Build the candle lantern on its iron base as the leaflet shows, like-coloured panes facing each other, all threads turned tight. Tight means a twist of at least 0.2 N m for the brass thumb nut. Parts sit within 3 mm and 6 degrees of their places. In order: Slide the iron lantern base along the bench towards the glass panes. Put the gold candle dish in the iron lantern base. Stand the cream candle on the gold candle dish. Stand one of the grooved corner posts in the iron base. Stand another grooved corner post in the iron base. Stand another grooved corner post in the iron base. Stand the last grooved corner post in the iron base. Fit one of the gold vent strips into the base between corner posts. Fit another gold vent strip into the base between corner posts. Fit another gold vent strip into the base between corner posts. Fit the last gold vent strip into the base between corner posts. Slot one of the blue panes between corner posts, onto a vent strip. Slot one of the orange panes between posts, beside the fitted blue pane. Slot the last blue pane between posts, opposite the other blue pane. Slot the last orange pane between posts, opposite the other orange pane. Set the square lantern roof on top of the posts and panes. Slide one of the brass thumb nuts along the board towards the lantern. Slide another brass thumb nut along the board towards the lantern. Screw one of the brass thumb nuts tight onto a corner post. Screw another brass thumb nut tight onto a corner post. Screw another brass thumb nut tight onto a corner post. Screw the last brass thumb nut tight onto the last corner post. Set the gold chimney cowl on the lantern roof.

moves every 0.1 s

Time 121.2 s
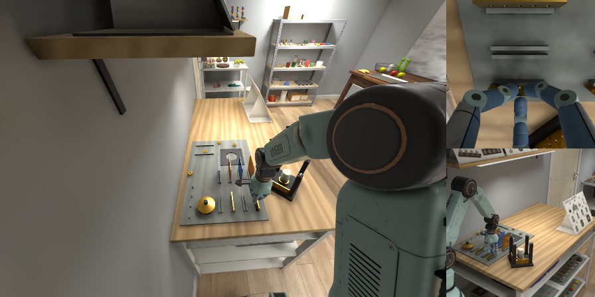C541 R542651340499600500545501590008t500489647i511506647m489506647e551523284 E495541

R500504499t500505500i496498500m503499500
Rt500505500i495498500m501500499
R500500500t500505500i495498500
Rt500502499i498499499m503498498
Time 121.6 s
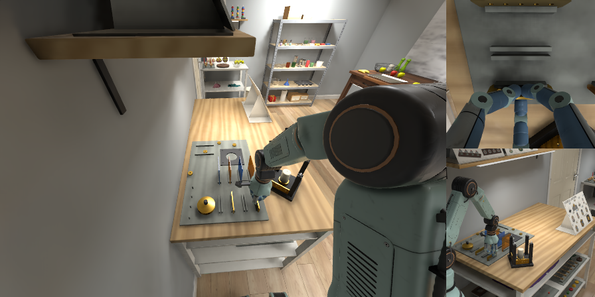C541 R542652340499600500545501590004t500493648i507505647m488507647e551523284 E495541

R500498500t500509495i490494493m514492493
R500490500t500516489i481488485m523486485
R501478501t500521486i475485479m528483479
R502464502500499500500
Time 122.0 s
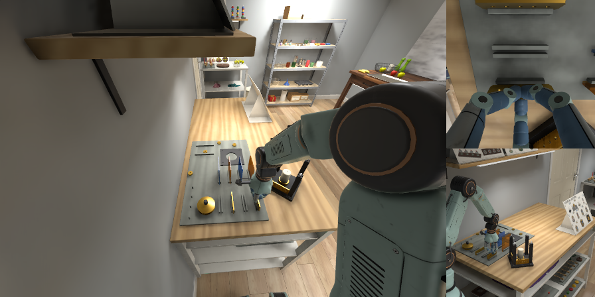C541 R542647340499600500545501590000t500494646i506503646m491506647e552521281 E495541

R505454503500498500500
R510448507500495500500
R515446512500492500500
R522449518500489499500
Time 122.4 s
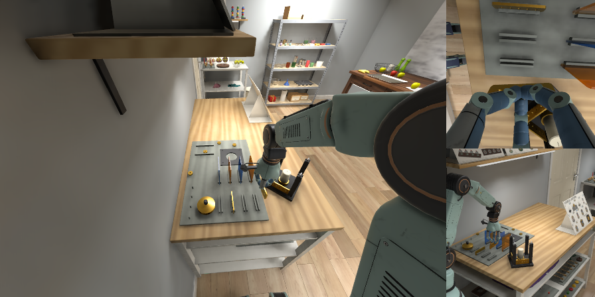C541 R546626343498600501538500593000t500494646i506503646m491506647e554515270 E495541

R528455523499487499500
R533463527499484499500
R538469531500481499500
R541477533500479499500
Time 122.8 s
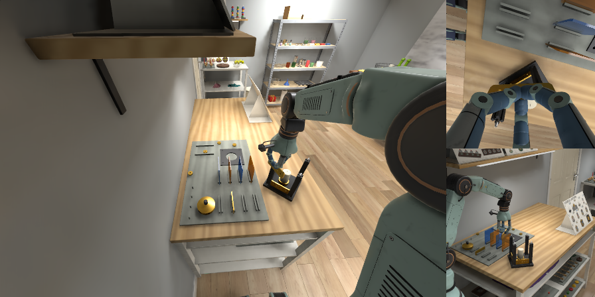C541 R560609354499600500515500599000t500494646i506503646m491506647e557516272 E495541

R544484535500478499500
R546491537500477499500
R545498537500478499500
R541505533500479499500
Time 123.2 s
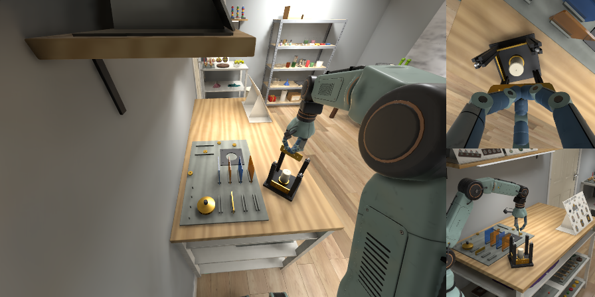C541 R579604370499600499482501598000t500494646i506503646m491506647e564524286 E495541

R535510528501482499500
R523514519501488499500
R512516510501494499500
R504510503
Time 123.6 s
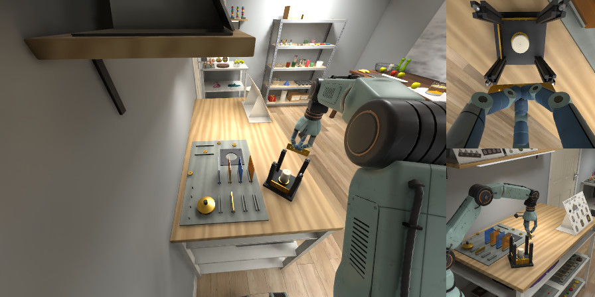C541 R590609378500600499463501593000t500494646i506503646m491506647e569532295 E495541

hold
R500500500
hold
R500501500
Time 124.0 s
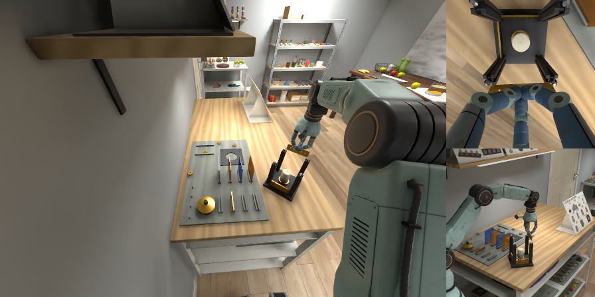C541 R590610379500600500463500593000t500494646i506503646m491506647e569532296 E495541

R499506499501502499500
R499512499502504498500
R500513499
R500510500
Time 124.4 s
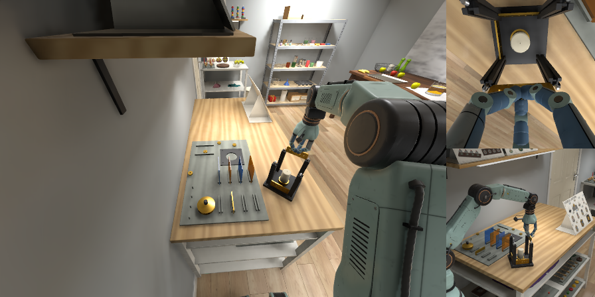C541 R590614378502600502466499594000t500494646i506503646m491506647e568531295 E495541

R500506500
hold
hold
hold
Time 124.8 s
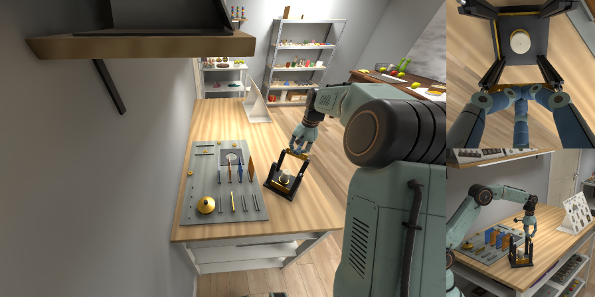C541 R590616378502600502466499594000t500494646i506503646m491506647e568532295 E495541

R500512500
R500524501
R500532501
R500536500
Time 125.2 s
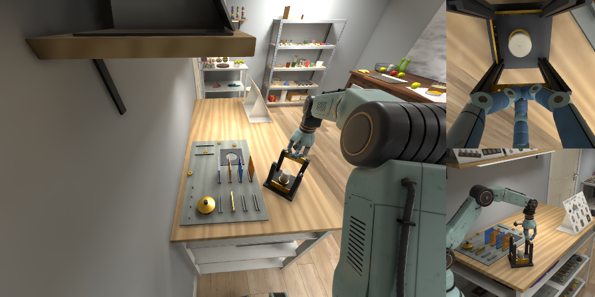C541 R590624379502600501466499594000t500494646i506503646m491506647e569534298 E495541

R500537500
R500537500499500501500
R501536500
R501535501
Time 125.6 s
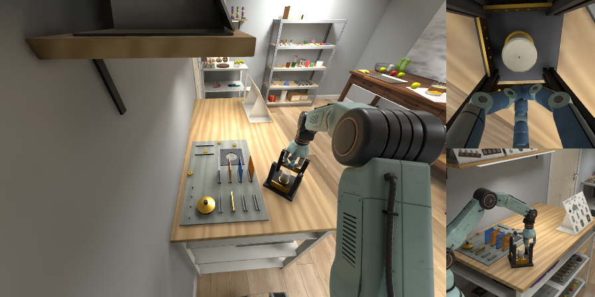C541 R590640378501600500466500594000t500494646i506503646m491506647e570539303 E495541

R500528500m526484480
R500521500
R500514500
R500509500
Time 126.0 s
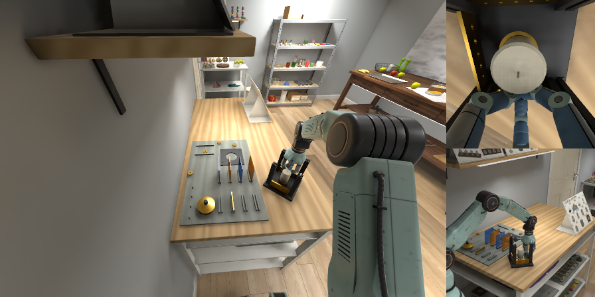C541 R590650378501600500466500594000t500494646i506503646m491506647e571543306 E495541

R500505500
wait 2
Rt500511494i487493492m514491492
R500500500t500501500i499500500m501500500
Rt500498500i502501500m498501500
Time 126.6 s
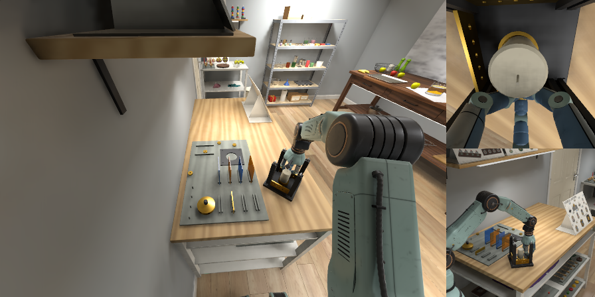C541 R590651379501600501466500594001t500494647i506503646m490506647e571543306 E495541

R500499500t500496500i503502500m497502500
R501490500t500490499i506504499m494503499
R501478500t500489499i506504500m493503499
R500466500t500493500m497501500
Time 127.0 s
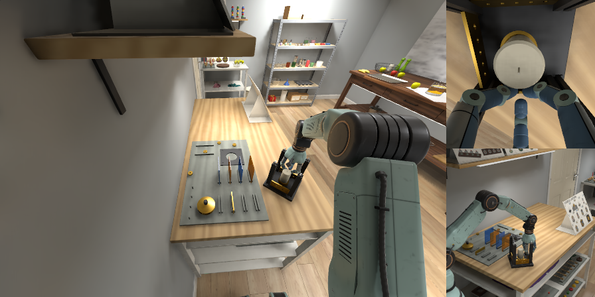C541 R590646378501600501466500594015t500485646i511506645m485509646e571541304 E495541

R500459500i503502501m500499500
R500457500t500501501m502499500
R500456500
R500457500
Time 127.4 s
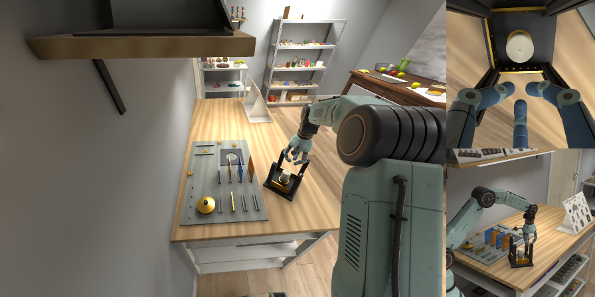C541 R590628379501600501466500594018t500483647i514508646m485509646e569535299 E495541

R497458499499497500500t500498500i502501500m499501500
R485461492499487500500
R472468485500475500500i502501500
R463481480500466500500
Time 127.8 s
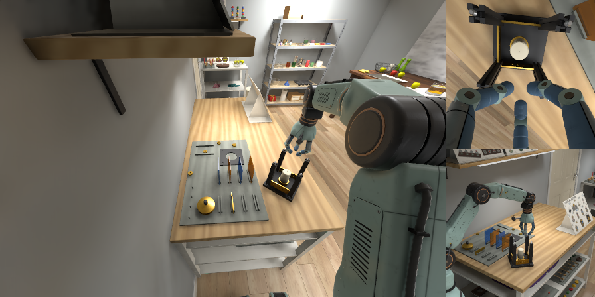C541 R584611375501600501449500586021t500481647i516509646m484509646e566528292 E495541

R458495477499462500500
R457504477498461500500
R456507476499460500500
R456510476499460500500
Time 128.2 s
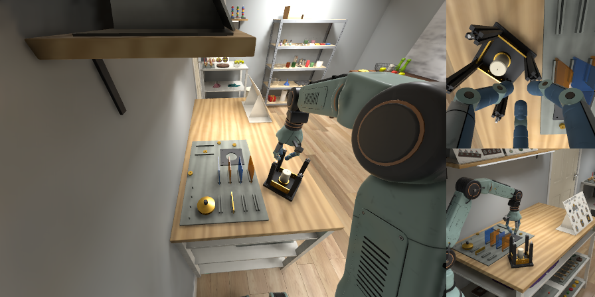C541 R566611365501600501410501543022t500481647i516509646m484510647e559521282 E495541

R455512475499460500500
R456514476499460501500
R457515477499460501500
R457516477499461501500
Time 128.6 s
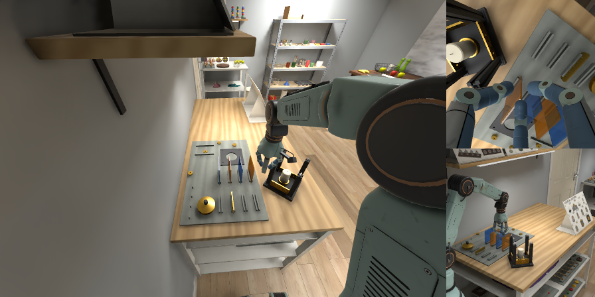C541 R547617355501600500401501484022t500481647i516509646m484510646e554518276 E495541

R456519476499460500500
R457520476499460500500
R456522476499460501500
R460524478500464501500
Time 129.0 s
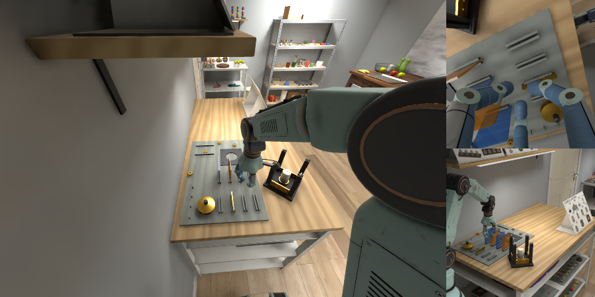C541 R528626344501600500428501431022t500481647i516509646m484510646e549517274 E495541

R465526481500468501500
R476524487500479501500
R487520493500489501500
R496512497500495501500
